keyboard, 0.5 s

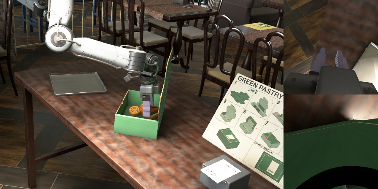R 89 676 1292, 12 99 -2, -18 0 -98, 69. L -362 646 1918, 32 89 31, 70 0 -71, 28. Base. Camera 1545, 4 43 90, 100 -9 0

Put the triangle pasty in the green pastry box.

R> a1 f58 x1
